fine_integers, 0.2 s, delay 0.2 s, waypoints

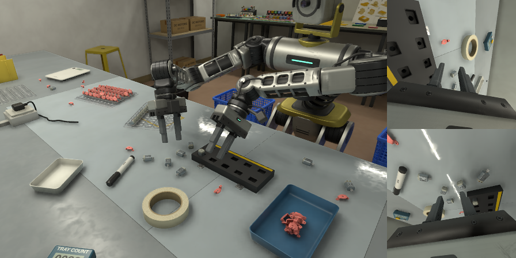R 578 -185 69, 23 36 -91, -97 19 -17, 40. L 558 -26 76, 72 0 -70, 65 -36 67, 34. Base. Camera 1046 352 486, -64 -60 -48, -68 73 -2
57798,-18498,6868,-17638,20692,1788,3950,55770,-2600,7621,20970,14458,8929,3424,0,0,0

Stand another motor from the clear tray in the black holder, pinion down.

52930,-28276,6937,-15466,23368,1834,3950,58177,-5973,7563,11699,21448,4703,3424,-46,-3,3
